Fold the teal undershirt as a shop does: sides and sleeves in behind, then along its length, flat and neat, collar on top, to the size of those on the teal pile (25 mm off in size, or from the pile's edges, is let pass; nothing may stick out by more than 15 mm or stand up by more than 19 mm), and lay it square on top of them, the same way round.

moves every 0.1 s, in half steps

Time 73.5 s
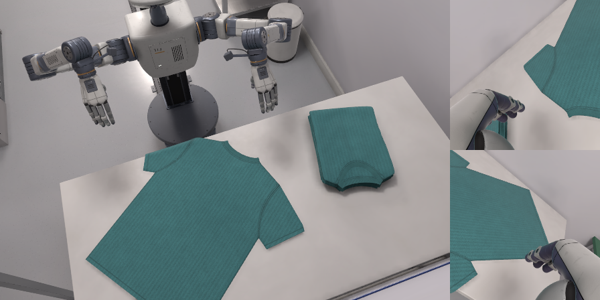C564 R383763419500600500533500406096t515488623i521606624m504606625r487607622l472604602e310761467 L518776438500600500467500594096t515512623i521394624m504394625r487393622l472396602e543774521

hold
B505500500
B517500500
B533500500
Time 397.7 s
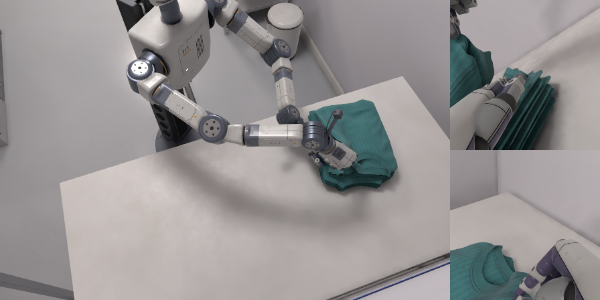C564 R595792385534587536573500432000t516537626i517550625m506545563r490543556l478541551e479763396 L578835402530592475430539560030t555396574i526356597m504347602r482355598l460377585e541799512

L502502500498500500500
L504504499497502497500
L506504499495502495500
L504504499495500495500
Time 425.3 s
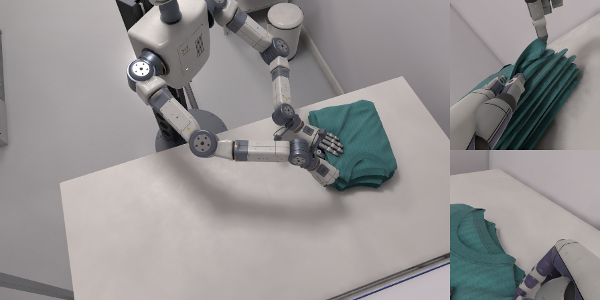C564 R584814378529591531573500432000t516537626i517550625m506545563r490543556l478541551e470776389 L581837411539589476424546546031t555396574i526355594m504345600r482353596l460375583e541803518

L501530502i501504505m500503503r500503503
L502530500i501505506m500503504
Li501506507m500504505r500504504l500505505
Ll500505506
Li501506508m500505505r500504505l500506506
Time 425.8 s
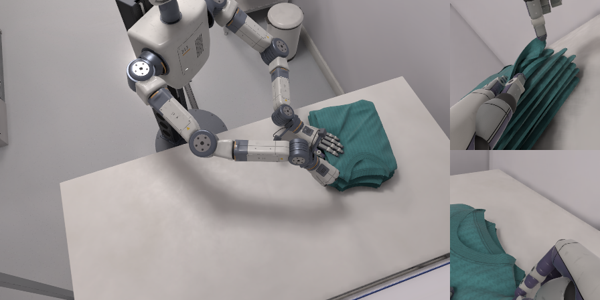C564 R584814378529591531573499432000t516537626i517550625m506545563r490543556l478541551e470776389 L581838411541588476425547546032t555396574i526354594m504345600r482354596l460376583e540804518

Li501507508m501505506
Li501508509l501506506
L500528502i501507508r501504505
Li501508508r501504505l500505506
Lm501505505l500505506
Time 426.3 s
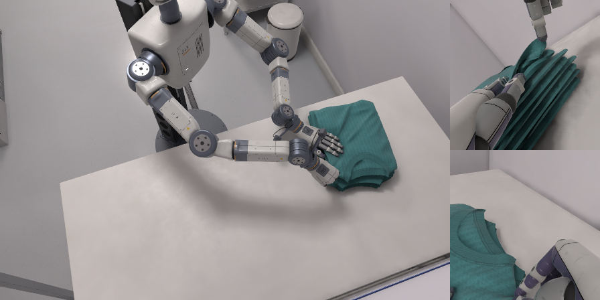C564 R584814378529591531573499432000t516537626i517550625m506545563r490543556l478541551e470776389 L581838411541588475425548545031t555396574i526355595m504346601r482354597l460377584e540804518

Rt501516494i503487494m500500502r500499502l500500501 Li501508508r501505505
R503506497t500501497i500503499m500500506r500498506l501497503 Li501508508m501505505r501504504l500506506
Rt499490499i497517501m500497508r500498505l501498507 Li501508508r501504504
Rt498487500i496518500m500499508r500498507l501499504
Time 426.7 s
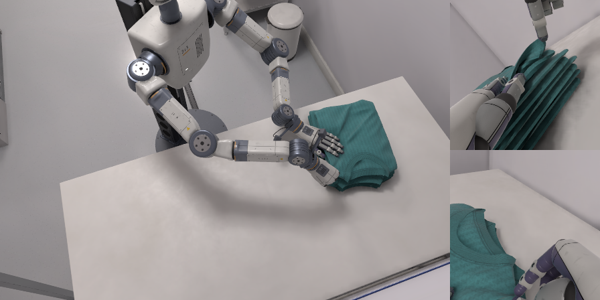C564 R584814378529591531573499432000t516536624i518555625m506544569r490541560l479539554e470776389 L581837411541588476425548545030t555396574i527356596m504347602r482355598l460377585e540804518

Ri497515500m500500506l500500503 Li501508508
Rt500495500i499505499m500500502r500499504l500500502 Ll500505506
Ri499501500m500500501 Li501508509
Rl500500502
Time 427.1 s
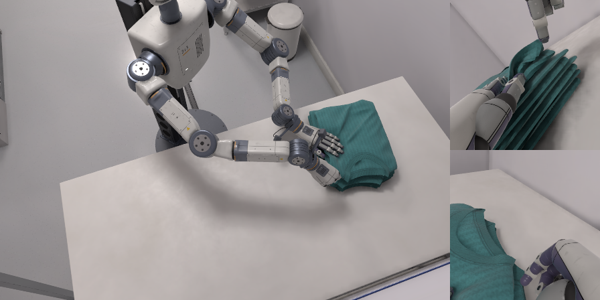C564 R584814378529591531573499432015t515526624i515569625m506543574r490540566l478539558e470776389 L581837411541588476425548545030t555396574i527356596m504347602r482355598l460377585e540804518

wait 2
R504506499
Lr500504503
hold
R503506497
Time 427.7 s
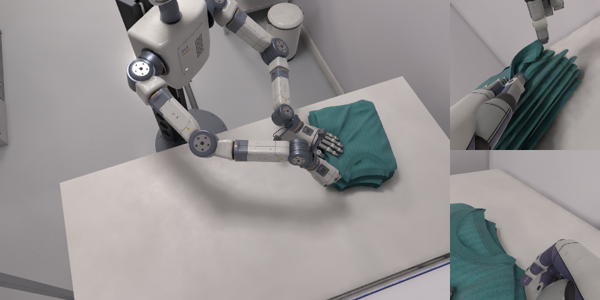C564 R584814378529591531573499432016t515525624i515569625m506543574r490540566l478539559e470777389 L581837411541588476425548545030t555396574i527356597m504347602r482356597l460377585e540804518

R503508497 Ll500506505
R503506497 Lr500504504
R505492497 Li501509509m500504505r500504505
R504478499
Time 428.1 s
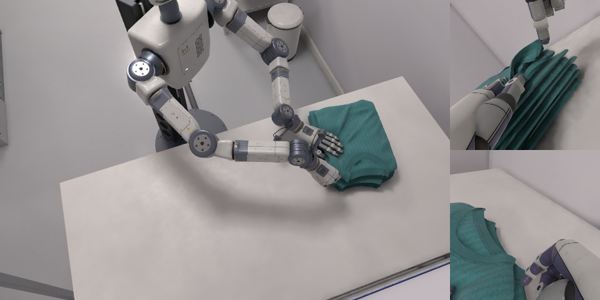C564 R584814378529591531573500432016t515525624i515569625m506543574r490540566l478539559e470776389 L581837411541588475425548545030t555396574i527356597m504347602r482356597l460378585e540804518

R502470499 Lr501503504
R503470497
R505468497e501476494 Lr501502503
R504468501
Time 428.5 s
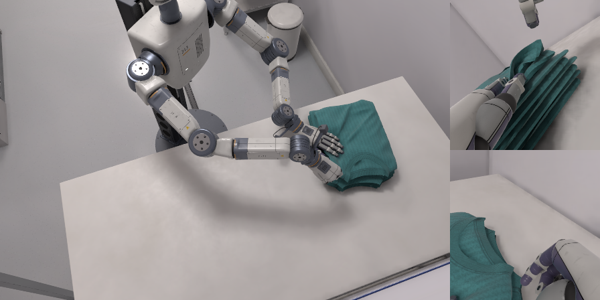C564 R584807378529591531573499432016t515525624i515569625m506543574r490540566l478539559e470773388 L581837411541588475425548545030t555396574i527357597m504347602r482356598l460378585e540804518

R497458512497494503500 Ll500504505
R492446527493486504500 Lm501503504
R489438537490484506500
R489438538490484506500
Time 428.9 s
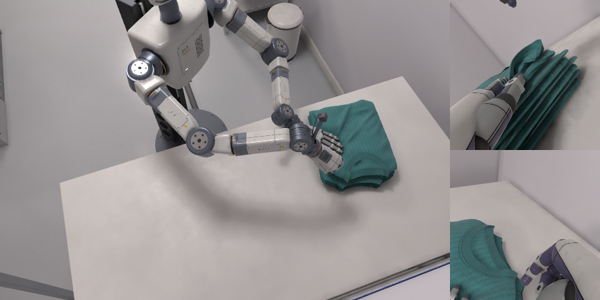C564 R582797382526592529577498437016t515525624i515569625m506543574r490540566l478539559e469767386 L581837411541588475425548545030t555396574i527356597m504346602r482355598l460377585e540804518

R489440537490484506500 Lr500503503
R490440535492484506500
R489438537492482506500 Lm501504503
R491440539490482506500e504458501 Li502509508
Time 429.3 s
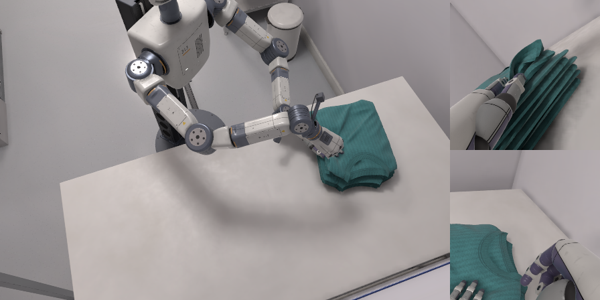C564 R578783390519595525584497446016t515525624i515569625m506543574r490540566l478539559e469761386 L581837411541588475425548545030t555396574i527356597m504346602r482355598l460377585e540804518

R493444539491484504500 Lm501503503l501505505
R497448538491486504500 Lm501504503
R501452541493486504500 Lm500504502
R501452541493484503500 Lr500502502
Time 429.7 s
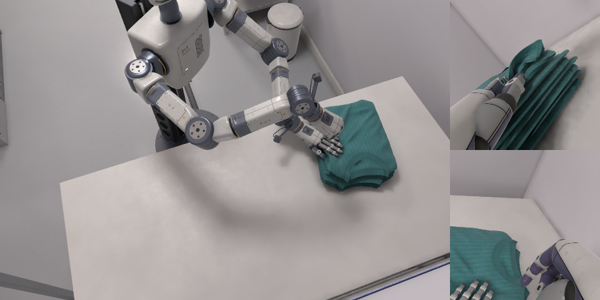C564 R576770399514597519590496456016t515525624i515569625m506543574r490540566l478539559e471753387 L581837411541588475425548545029t555396574i527357597m505347603r483356598l461378586e540804518

R499452541491484502500 Li501507508m500503500l500504505
R499452541491486504500
R500452543491486504500 Lm500504504
R501454539493486503500 Li501509509
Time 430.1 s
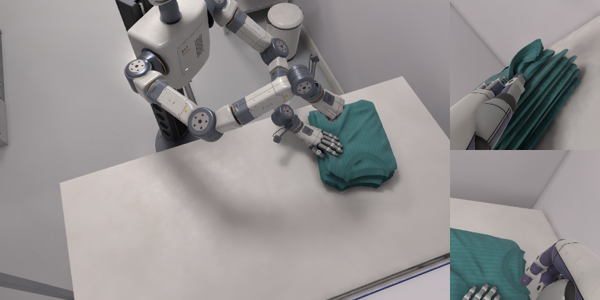C564 R575758410510599513595495468016t515525624i515569625m506543574r490540566l478539559e474746391 L581837411541588476425548545030t555396574i527356596m505347600r482355597l460376585e540804518

R502472525495490503500 Lm500504505
R503492505 Li501509509m500505506l500506506
hold
Li501509509m500505506
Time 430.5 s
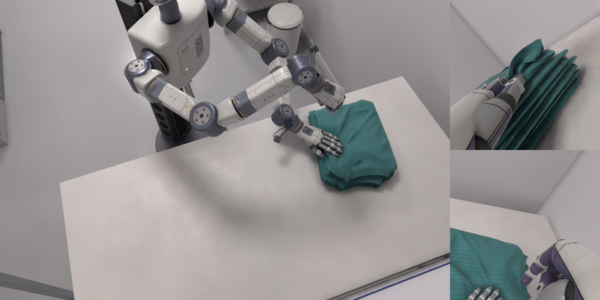C564 R574753413508599511596495473016t515525624i515569625m506543574r490540566l478539559e475743393 L581837411541588476425548545029t555396574i527356597m504348602r482355597l460377585e540804518

Lm500504505
Lm500503505
R505506495 Lm500503504l500505505
R508508494 Lm500503504
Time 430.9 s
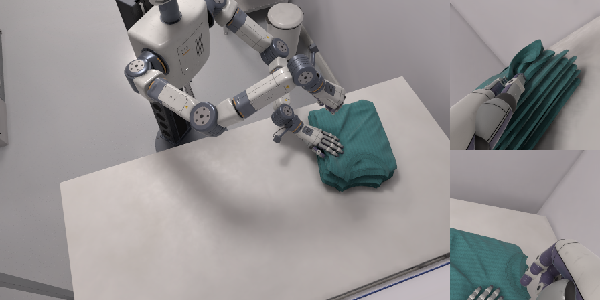C564 R574753413508599512596495473016t515525624i515569625m506543574r490540566l478539559e475743393 L581837411541588475425548545030t555396574i527357597m504347602r482355597l460377585e540804518

R510508494
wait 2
Li501509509
hold
Rt503501500i500503500m500500501
Rt525511499i500520500m499499512r499501503l501500501 Lr500502503
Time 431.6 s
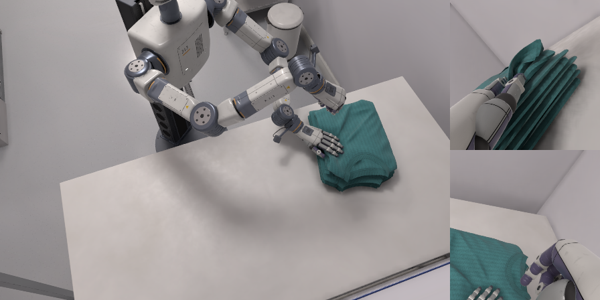C564 R575754413508599512596495473016t516525624i515569625m506543574r490540566l478539559e476743393 L581837411541588475425548545030t555396574i527357597m504347602r482355597l460377585e540804518

Rt545531487i503546493m497525544r498506530l500500513
Rt547550471i505559481m495577546r494545554l493519539 Lm500503503
Rt524559458i510550474m499607512r495590537l484558539
Rt497551460i509528480m500584483r496594503l482577514 Lr500503503
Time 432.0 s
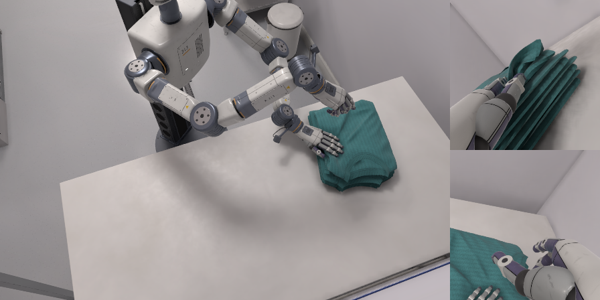C564 R575754413508599512596495473030t567563606i518623614m502592627r490562613l477546589e476743393 L581837411541588475425548545030t555396574i527357597m504347602r482355597l460377585e540804518

Rt486531476i506512489m502538478r494560478l487563487
Rt489513490i503505494m501510491l495527485
Rt494503499r498507492l500508493
Rt497501500l500504496 L499526504505500512500i501509510
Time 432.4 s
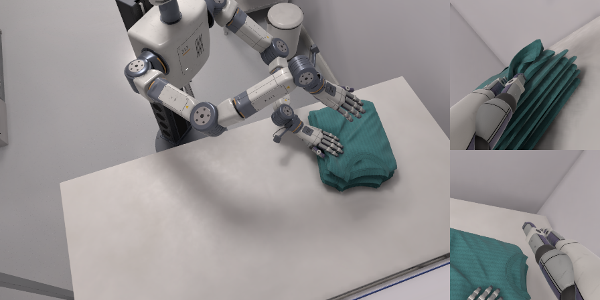C564 R575754413508599512596495473030t557604574i527643597m504654602r483643599l460619589e476743393 L581837411541588475425548545030t555396574i527357597m504347602r482355597l460377585e540804518

Rr500502498 L501514504
L501500504507500514500
L501484504507498516500l500504504
L500472498507500514500i501507507m500502502
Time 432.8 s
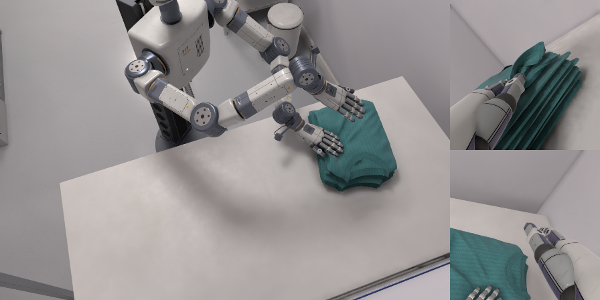C564 R575754413508599512596496473030t556604574i527643596m504654602r482645597l460623585e476744393 L581834412537590477423543546027t555396574i528360601m505349604r482357600l461380588e542802518

L502466490505502512500i500505504r500500499l500501501
L500464473504502507500i499504503m500498498r500498498l500499499
L497472450503502505500i499501500m500497497l500497497e498468448
L495480433501504502500i499494494r500498498l500496496
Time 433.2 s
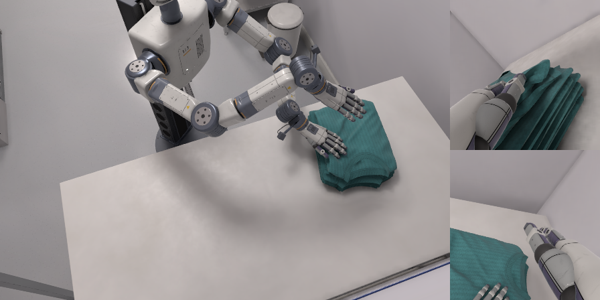C564 R575754413508599512596496473030t556604574i527643596m504654602r482645597l460623585e476743393 L580828406532593480421538549025t555396574i527366606m505348603r482356598l460380588e542797512

L497492434500506500500i500492492
L497504442500506500500i500493493
L499514451498504500500i500496496
L499516459499504498500
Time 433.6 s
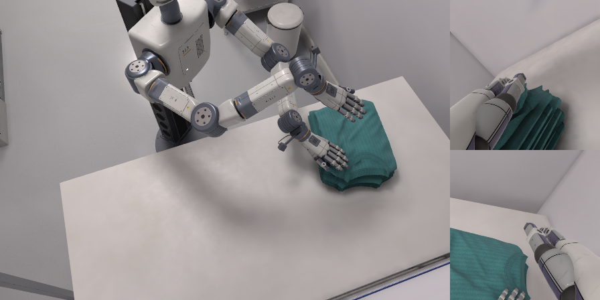C564 R575754413508599512596496473030t556604574i527643596m504654602r482645597l460623585e476743393 L580828393530593479423537552029t555396574i527357597m505347602r482355597l460377585e538793500

L499516469
L498512481
L500506492498500500500
hold
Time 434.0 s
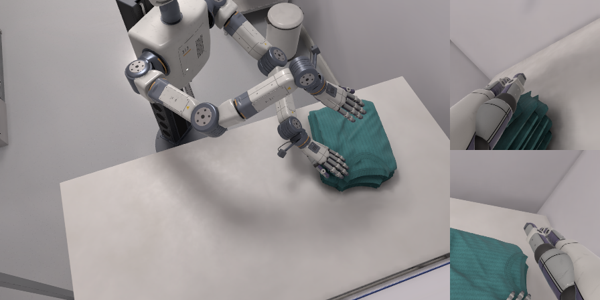C564 R575754413508599512596496473030t556604574i527643596m504654602r482645597l460623585e476743393 L580831388531593478424538553030t555396574i527356597m505347602r482355597l460377585e535793495

hold
hold
L500504500
L500508500
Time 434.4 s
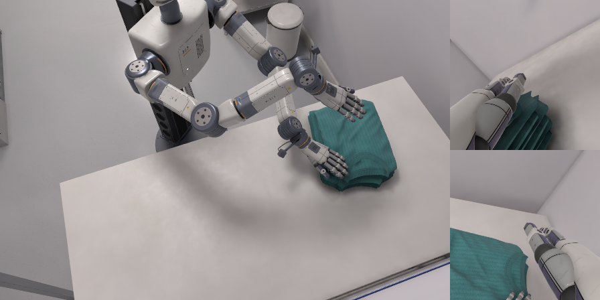C564 R575754413508599512596496473030t556604574i527643596m504654602r482645597l460623585e476743393 L580831388531592478424538553030t555396574i527356597m505347602r482355597l460377585e535793495

L500510500
L500512500
L500512500
L500512500
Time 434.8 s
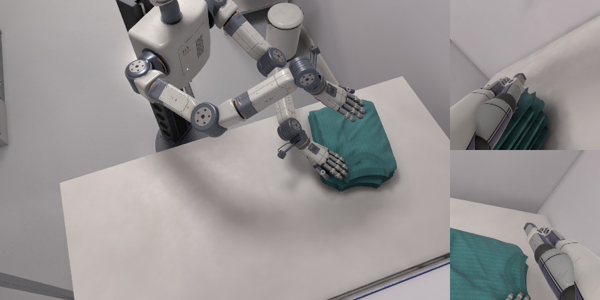C564 R575754413508599512596496473030t556604574i527643596m504654602r482645597l460623585e476744393 L580833388531592478424538553030t555396574i527356597m505347602r482355597l460377585e534794495

L500512500
L500512500
L500512500
L500512500
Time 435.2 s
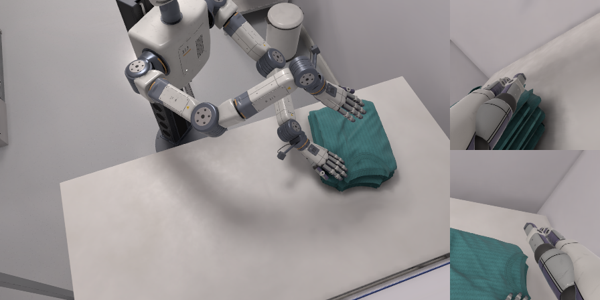C564 R575754413508599512596496473030t556604574i527643596m504654602r482645597l460623585e476743393 L580836388531592478424538553030t555396574i527356597m505347602r482355597l460377585e533795495

L500514500
L500516500
L500518500r500501501
L500520500i500501500e502496499
